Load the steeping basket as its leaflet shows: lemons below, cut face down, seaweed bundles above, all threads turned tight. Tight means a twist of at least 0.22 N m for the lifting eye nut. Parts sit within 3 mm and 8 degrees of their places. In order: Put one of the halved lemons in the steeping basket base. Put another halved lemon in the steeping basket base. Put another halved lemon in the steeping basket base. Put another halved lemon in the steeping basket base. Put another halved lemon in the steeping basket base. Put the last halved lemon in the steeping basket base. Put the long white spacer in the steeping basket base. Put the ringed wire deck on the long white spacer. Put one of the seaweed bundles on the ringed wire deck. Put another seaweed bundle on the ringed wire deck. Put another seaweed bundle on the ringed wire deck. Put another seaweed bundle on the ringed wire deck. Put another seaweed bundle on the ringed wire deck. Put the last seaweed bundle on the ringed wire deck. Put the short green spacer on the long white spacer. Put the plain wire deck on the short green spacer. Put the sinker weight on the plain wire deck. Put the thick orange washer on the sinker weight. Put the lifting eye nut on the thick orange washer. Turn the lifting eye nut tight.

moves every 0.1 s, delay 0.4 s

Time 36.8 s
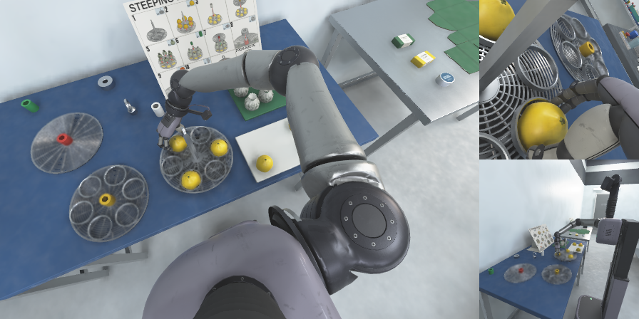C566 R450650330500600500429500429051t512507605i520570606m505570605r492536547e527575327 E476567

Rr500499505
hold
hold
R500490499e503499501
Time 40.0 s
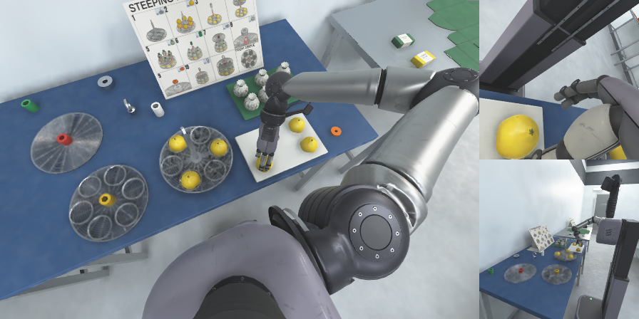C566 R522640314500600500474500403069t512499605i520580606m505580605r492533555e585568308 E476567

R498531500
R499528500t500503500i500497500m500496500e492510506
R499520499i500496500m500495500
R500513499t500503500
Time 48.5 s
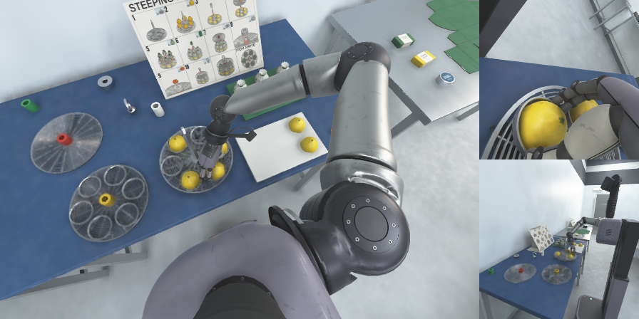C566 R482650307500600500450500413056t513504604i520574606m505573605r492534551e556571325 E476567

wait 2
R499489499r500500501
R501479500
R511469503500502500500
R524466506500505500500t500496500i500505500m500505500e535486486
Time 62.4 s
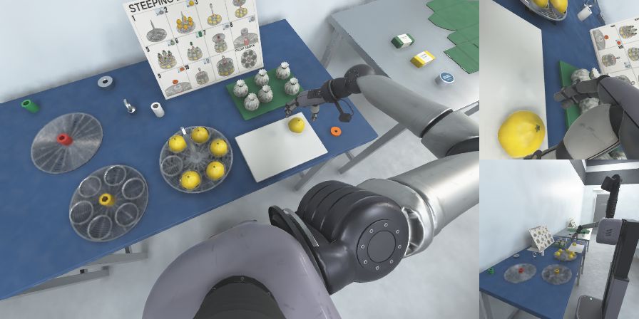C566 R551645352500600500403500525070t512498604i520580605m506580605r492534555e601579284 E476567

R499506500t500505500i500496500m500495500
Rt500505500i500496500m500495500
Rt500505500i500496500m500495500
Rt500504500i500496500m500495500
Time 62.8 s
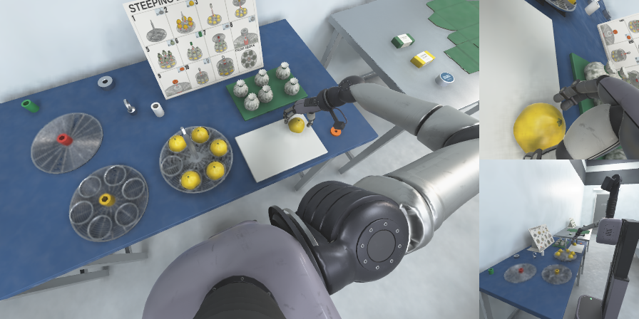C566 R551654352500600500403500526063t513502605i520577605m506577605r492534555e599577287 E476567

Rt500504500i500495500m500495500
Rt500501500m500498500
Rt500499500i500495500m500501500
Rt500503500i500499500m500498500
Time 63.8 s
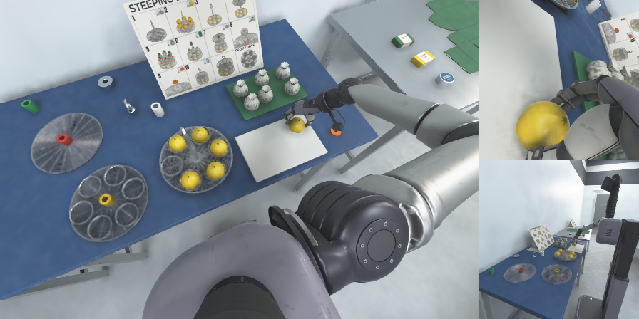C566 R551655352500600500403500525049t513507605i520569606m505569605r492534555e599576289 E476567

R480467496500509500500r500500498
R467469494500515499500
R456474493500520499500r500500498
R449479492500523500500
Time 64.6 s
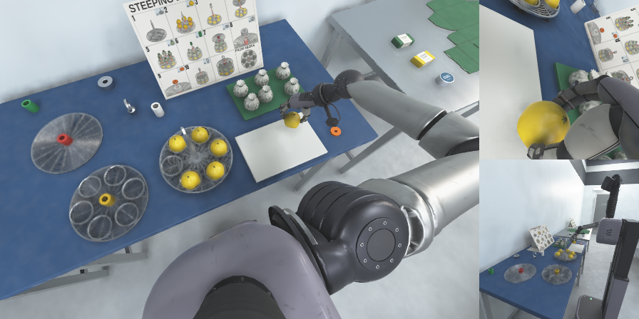C566 R543644351501600499407501538046t513509604i520568605m506568605r492534550e601578283 E476567

R446483491500524501500
R454485493501521501500r499501499
R463488494501517502500
R476492496501511502500
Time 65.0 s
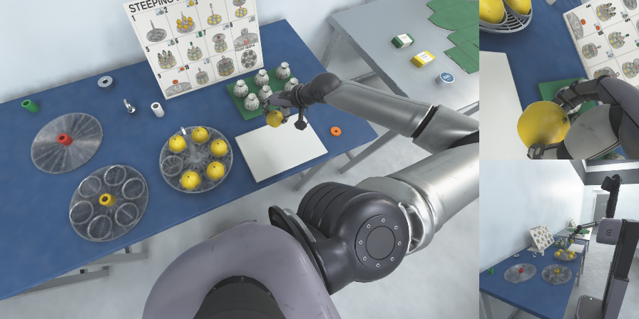C566 R527639348501600500419501559046t513509604i520568605m506568605r492535548e599575288 E476567

hold
hold
hold
hold
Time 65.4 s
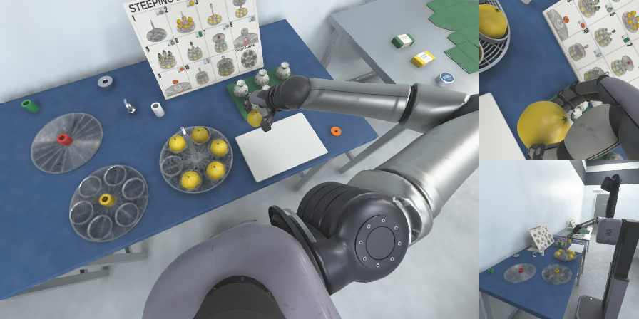C566 R513634345501600500435501576046t513509604i520568605m506568605r491536547e594569298 E476567

hold
B500500501
R499499499 B499497508
B496492521
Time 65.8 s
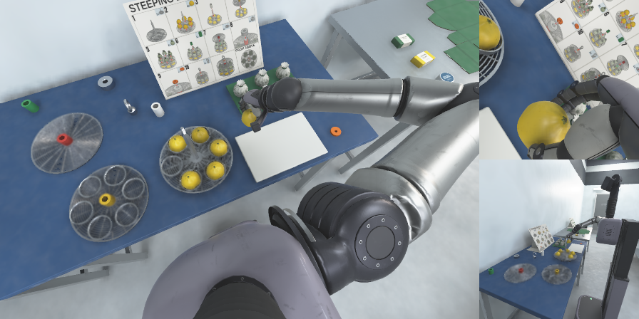C566 R510633345499600500439499579046t513509604i520568605m506568605r491536547e592568301 E476567

B494486536
B492480550
R500499500 B490476561
B489473570
B488471575
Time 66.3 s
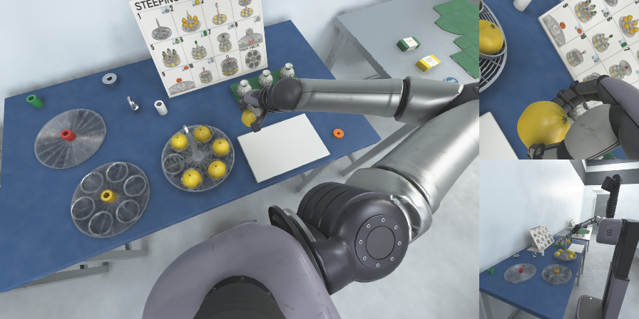C566 R510633345499600500439500579046t513509604i520568605m506568605r491536547e593568300 E476567

B488470576
B489471574
B490473568
B491477559
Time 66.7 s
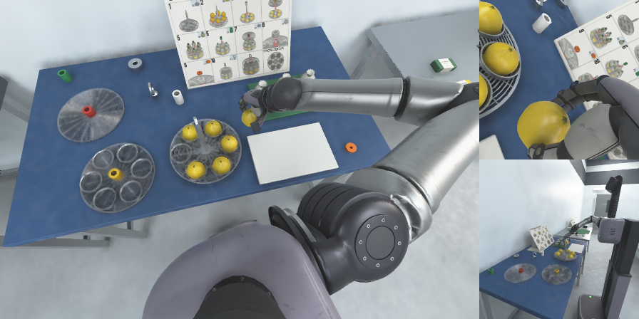C566 R510633345499600500439499579046t513509604i520568605m506568605r491536547e592568298 E476567

B492482547
B495488533
B497493518
hold
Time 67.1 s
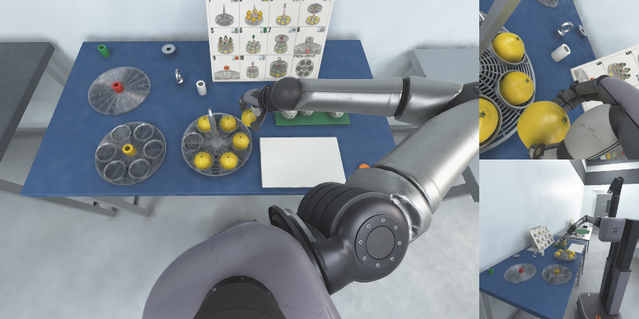C566 R509633345499600500439499579046t513509604i520568605m506568605r491536547e592568299 E476567

hold
R498499500 B500500500
R493495506500502500500
R486491513500505500500
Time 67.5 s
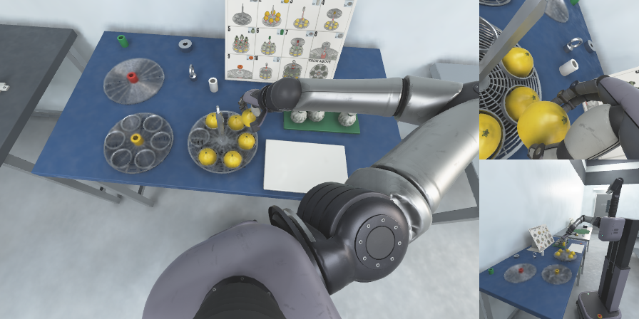C566 R509633345499600500439499579046t513509604i520568605m506568605r491536547e591568301 E476567

R475485523500509500500
R464481529500513500500
R453481529500518500500
R445483523500521500500
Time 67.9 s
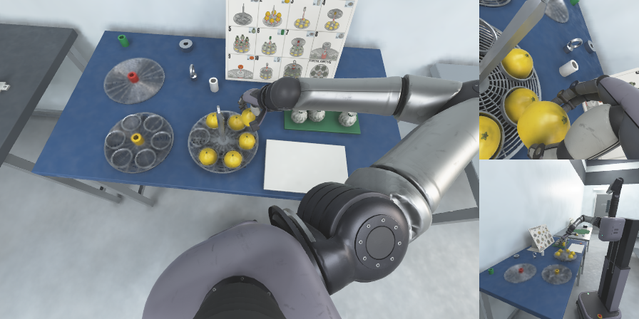C566 R509633345499600500439499580046t513509604i520568605m506568605r491536547e591567301 E476567

R441489511501524500500
R439495499501525500500
R441504485501526500500e428493529
R445512472501525500500e427502524
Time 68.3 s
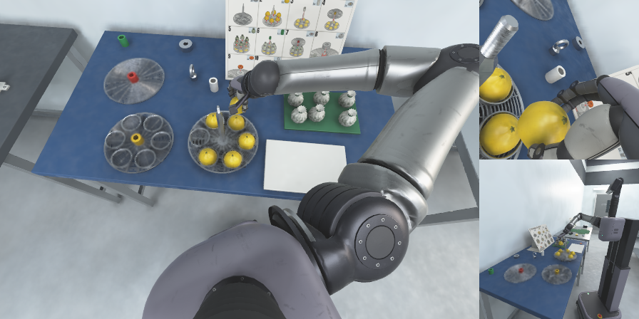C566 R498628353500600500451500587046t513509604i520568605m506568605r491536547e581560311 E476567

R453522461501522500500
R462529455501519500500
R472534458500514501500
R481536466500510501500
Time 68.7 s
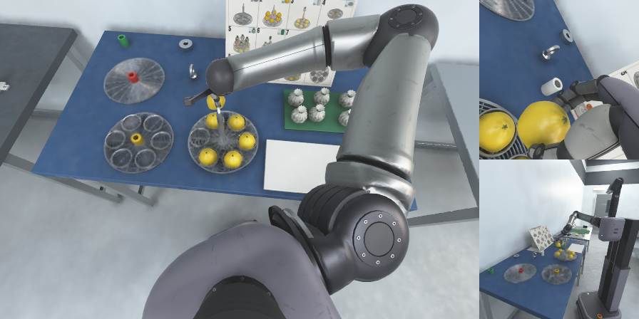C566 R481627353500600500476500597046t512509604i520568605m506568605r491536547e560554322 E476567

R489535479
R495532489500503500500
R498522495
hold
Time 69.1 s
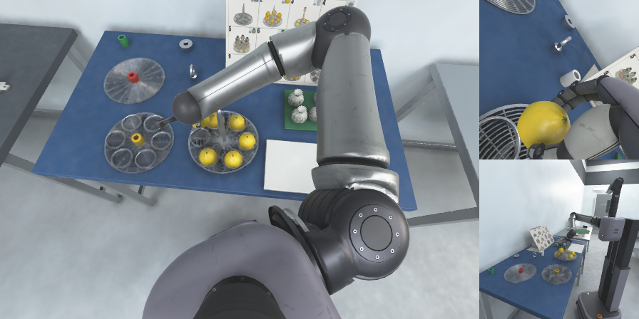C566 R470636341500600500495500600046t512509604i520568605m506568605r491536547e540558327 E476567

hold
hold
hold
hold
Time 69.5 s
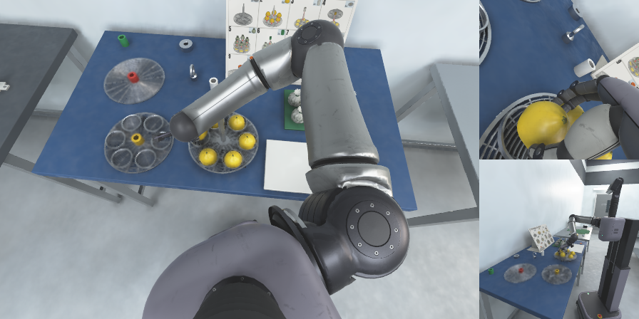C566 R468645337500600500499500600046t512509604i520568605m506568605r491536547e533564328 E476567

hold
R499504498
R499509497
R499513497e497511501
R499514497t500510499i500496500m499495499
R499510498t500503500i500499500m500498500
Rt500499500i500501500m500501500
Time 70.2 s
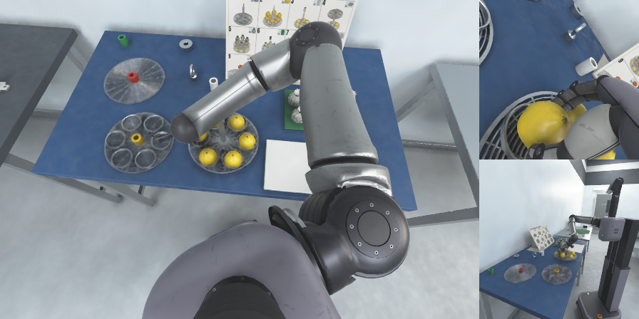C566 R468646337500600500499500600046t512509604i520568605m506568605r491536547e532565328 E476567

Rt500498500i500502500m501502500
Rt500497500i500503500m500503500
R500500499t500496500i500504500m500504500
Rt500497500r500499502
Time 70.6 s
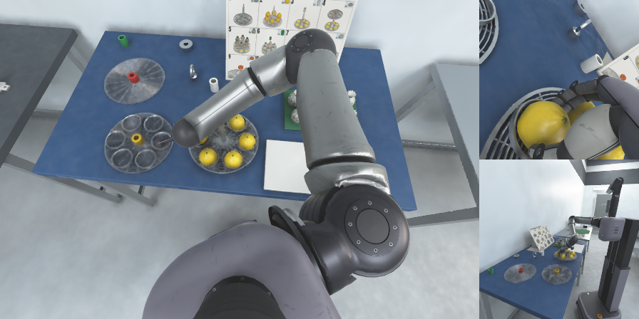C566 R468650337500600500499500600047t512509604i520568605m505568605r491536547e531568328 E476567

Rt500499500r501498505
Rr501498506
Rr501499505
Rr500500504
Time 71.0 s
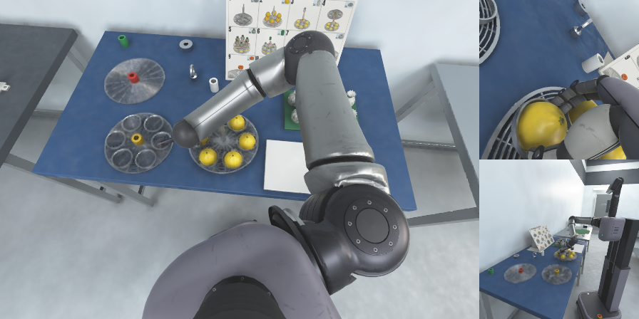C566 R468651337500600500499500600053t512506604i520571605m506571605r491536547e531568328 E476567

Rr500500503
hold
hold
R499489499
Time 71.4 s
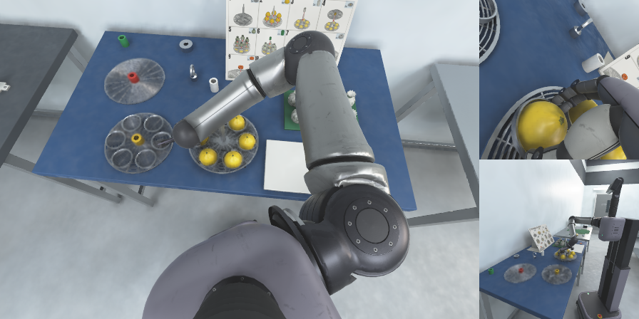C566 R468651337500600500499500600056t512505604i520573605m506573605r492534552e531568328 E476567

R499479501
R497469509500499502500
R494466520500498504500t500505500i500496500m500496500
R490473538500496509500i500498500m500498500e519491499
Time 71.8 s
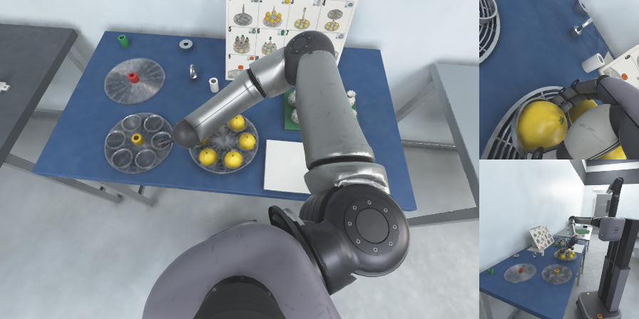C566 R468651337500600500499500600056t512505604i520573605m506573605r492534555e531568328 E476567

R488484554500495512500t500503500i500497500m500497500e521500500
R493494566499493517500t500504500i500498500m500498500e529508499
R502499572499492519500t501508500i500495500m500495500r500500498e535511498
R515502572498491522500t500503500i500498500m500499500r499500500
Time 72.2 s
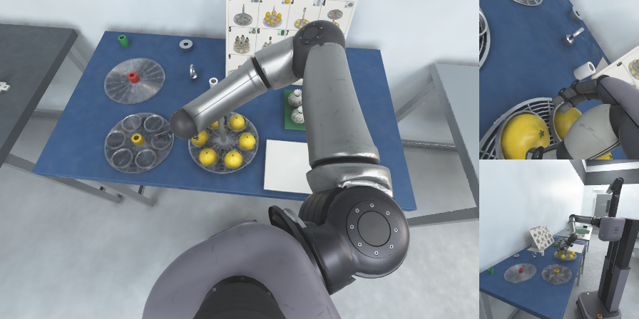C566 R467643340498600500498500600053t512506604i520572605m506572605r492534555e534564328 E476567

R526502571498490523500t500498500i500501500r500500501
R536503568497490524500i500502500
R541504564497490523500t500497500i500501500
R539502556498492520500e521512495
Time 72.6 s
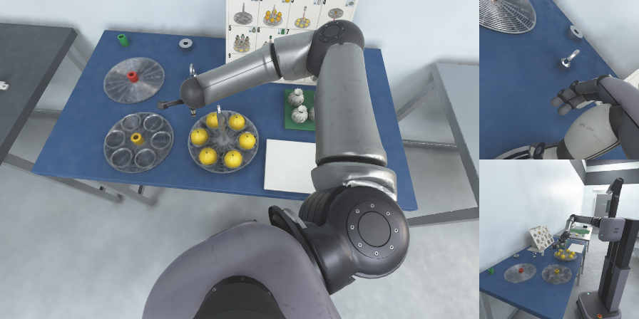C566 R464639359481598497491501600043t513513605i520568605m506568605r492534554e541563328 E476567

R534500549499494516500e513518497
R528498543500496513500e511529496
R525499538500497510500e507535496
R521499532500497509500e503536496
